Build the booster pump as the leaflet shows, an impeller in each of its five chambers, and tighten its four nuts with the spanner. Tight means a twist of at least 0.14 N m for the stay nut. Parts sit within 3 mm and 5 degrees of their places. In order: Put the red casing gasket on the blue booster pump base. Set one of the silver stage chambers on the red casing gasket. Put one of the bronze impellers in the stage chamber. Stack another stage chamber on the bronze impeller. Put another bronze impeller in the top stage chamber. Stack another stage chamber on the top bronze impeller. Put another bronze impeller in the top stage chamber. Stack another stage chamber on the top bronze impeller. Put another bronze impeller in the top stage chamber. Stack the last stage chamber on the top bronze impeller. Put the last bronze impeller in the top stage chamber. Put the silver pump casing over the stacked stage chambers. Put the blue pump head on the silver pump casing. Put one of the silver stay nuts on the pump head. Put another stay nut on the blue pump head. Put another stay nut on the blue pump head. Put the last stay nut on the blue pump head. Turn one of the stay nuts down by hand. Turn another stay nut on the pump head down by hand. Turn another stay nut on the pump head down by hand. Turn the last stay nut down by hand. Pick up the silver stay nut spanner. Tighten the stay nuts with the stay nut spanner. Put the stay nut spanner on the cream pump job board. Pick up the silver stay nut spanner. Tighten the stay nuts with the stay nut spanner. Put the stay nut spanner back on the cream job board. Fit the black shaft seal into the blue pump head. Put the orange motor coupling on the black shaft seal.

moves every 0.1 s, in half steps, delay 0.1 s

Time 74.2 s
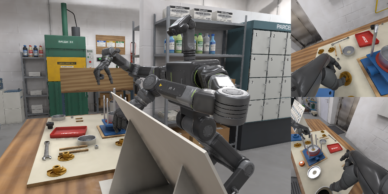C509 R442529559526594478436500423056t515498625i514595625m506543574r490540566l478539559e485516647 L477568457485596525588502547017t515475624i515431626m507456575r490460566l479461560e563532402

hold
hold
R503498497
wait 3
L500508500
L502518499
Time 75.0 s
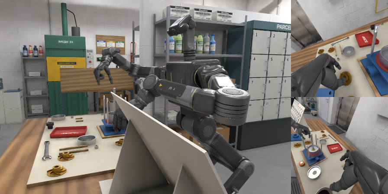C509 R442529559526594478436500423056t515498625i514595625m506543574r490540566l478539559e485516647 L477568457485596525588502547017t515475624i515431626m507456575r490460566l479461560e563532402

L502532499
L502538499
L502538499
L502532499
L502524499
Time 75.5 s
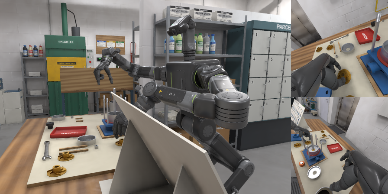C509 R442529559526594478436500423056t515498625i514595625m506543574r490540566l478539559e485516647 L477576457485596525588502547017t515475624i515431626m507456575r490460566l479461560e564535402

L502518499
hold
L502506499
Lt500500501
hold
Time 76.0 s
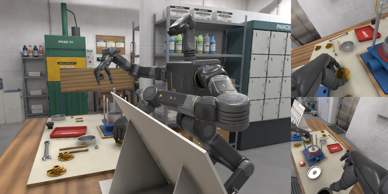C509 R442529559526594478436500423056t515498625i514595625m506543574r490540566l478539559e485516647 L477579457484596525588502547016t515475624i515431626m507456575r490460566l479461560e565537402

hold
Lt500496500i500507499
Lt500495500
L500506500i500506500
L500506500t500495500i499500500
Lt500494500
L500506500500500500500i500499500
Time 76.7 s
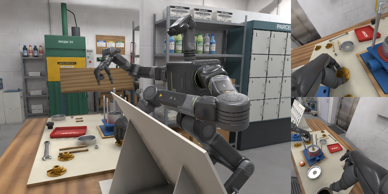C509 R442529559526594478436500423056t515498625i514595625m506543574r490540566l478539559e485516647 L477579457485596525588502547011t516472625i515436626m507456575r490460566l479461560e564537402

Lt499493500m500500499
Lt499493499
Lt499496499i500503499
Lt499494498i501508498m500500499l500500499
Lt500491497i502513497m500500497r500500497l500500497
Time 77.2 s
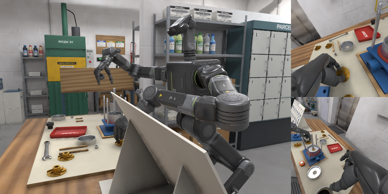C509 R442529559526594478436500423056t515498625i514595625m506543574r490540566l478539559e485516647 L477579457485596525588502547007t516467625i515434626m507456574r490460566l479461560e564537402

Lt500488496i502514496l501500497
Lm500500497r500500497
Lm500500497r500500497l501499498
Lm500500497l501499498
hold
Lm500500497r500500497l500500498
L502504499
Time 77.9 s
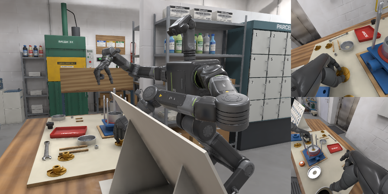C509 R442529559526594478436500423056t515498625i514595625m506543574r490540566l478539559e485516647 L477579457485596525588502547006t516467624i515436625m507456569r490460561l479460555e564537402

L502498499
L502490499m500500497r500499498l500499498
L502476499e495484498
L501462502t499492498i501508498m500500497l500499498
L500446506t500495499i501506499m500500499r499498499
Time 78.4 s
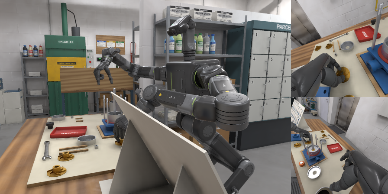C509 R442529559526594478436500423056t515498625i514595625m506543574r490540566l478539559e485516647 L477577457485596525588502547006t516467624i515436625m507456565r490459557l478459552e564536402

L498430511t500494498m500500501r499499500l500500501
L493410524500502500500t500492498i501508498r500499501
L491400535500504500500
L488396545500504500500t501490498i502510497m500499499r500499499l500500499e434460513
L486398550500504500500t502489497i502511497
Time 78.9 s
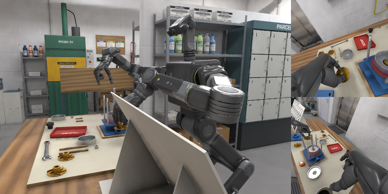C509 R442529559526594478436500423056t515498625i514595625m506543574r490540566l478539559e485516647 L475560461485596525589502546007t515468624i515436626m507456565r490458558l478459553e557530402

L485400554500504500500t502488496i502512496
L485402558500504500500r500500499
L482406564500504500500m500500499
L480408569500504500500
L480416575e418440555
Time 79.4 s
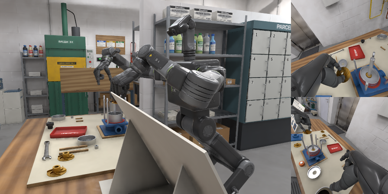C509 R442529559526594478436500423056t515498625i514595625m506543574r490540566l478539559e485516647 L471536474486596526590502544007t516468624i515437625m507455563r490457556l478459551e538519409

L479424579500502500500e422440562
L479446579500502500500e431452563
L480466575e440468559
L485488558501502502500e458482544
L492502537
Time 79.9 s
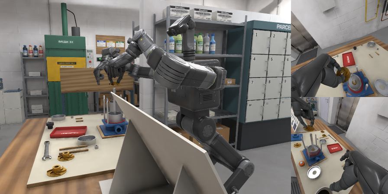C509 R442529559526594478436500423056t515498625i514595625m506543574r490540566l478539559e485516647 L465521494487596526591501542007t516468624i515437625m507455563r490457556l478459551e520507423

L497504516
hold
hold
hold
hold
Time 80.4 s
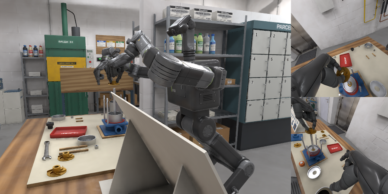C509 R442529559526594478436500423056t515498625i514595625m506543574r490540566l478539559e485516647 L464521499486596526591502541007t516468624i515437625m507455563r490457556l478459551e517506427

hold
hold
L503498497
L505498496
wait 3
L502508499499500498500
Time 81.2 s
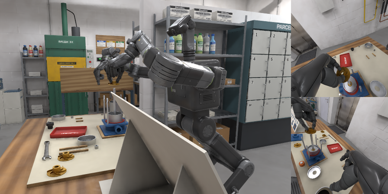C509 R442529559526594478436500423056t515498625i514595625m506543574r490540566l478539559e485516647 L464521498486596526591502541007t516468624i515437625m507455563r490457556l478459551e517506426

L504520499499500496500
L504530499
L504534499499500498500
L504542499
L504552499
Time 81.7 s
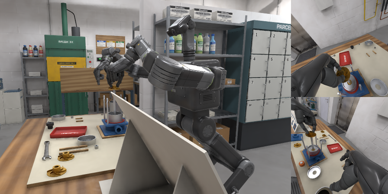C509 R442529559526594478436500423056t515498625i514595625m506543574r490540566l478539559e485516647 L464528498488596525591500541007t516468624i515437625m507455563r490457556l478459551e517509426

L504566499
L504578499
L503584497e509546490
L502582499e509544490
L502570499e509540495
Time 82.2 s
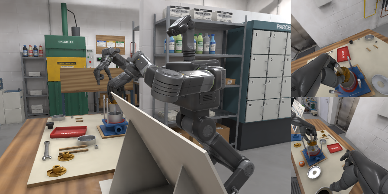C509 R442529559526594478436500423056t515498625i514595625m506543574r490540566l478539559e485516647 L464546498488596525591500541007t516468624i515437625m507455563r490457556l478459551e518519424

L504560499e509536495
L504546499
L504536499
L502524499
L502516499
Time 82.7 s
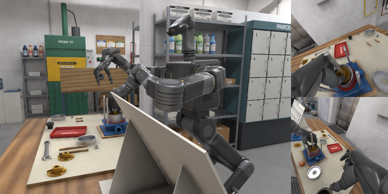C509 R442529559526594478436500423056t515498625i514595625m506543574r490540566l478539559e485516647 L464559498488596525591500541007t516468624i515437625m507455563r490457556l478459551e520527423

L504508499
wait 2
Lt501494499i501506499
Lt500501500i500501500
Li500499500
Lt500502500i500499500
Lt500502500i500498500
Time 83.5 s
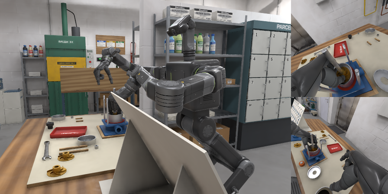C509 R442529559526594478436500423056t515498625i514595625m506543574r490540566l478539559e485516647 L464561498488596525591500541009t516469624i515435626m507455563r490457556l478459551e520529423

Lt500503500i500497500
Lt500504500i500496500
Lt499504500
Lt499504500i500497500
hold
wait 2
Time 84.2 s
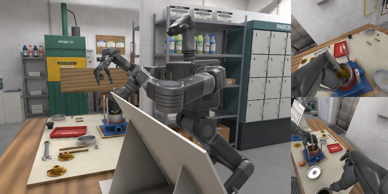C509 R442529559526594478436500423056t515498625i514595625m506543574r490540566l478539559e485516647 L464561498488596525591500541017t516474624i515430625m507455563r490457556l478459551e520529423

Li500500499
hold
Lt499502500i500501500m499502512r500503510l501502508
L502496499t499497499i500502500m499502511
L502486499t500493498i501507499m499501507r500501506l501501505
L501470497t500489498i501510498m500500498r500499498l500499498
L501446497r500500497l501500497
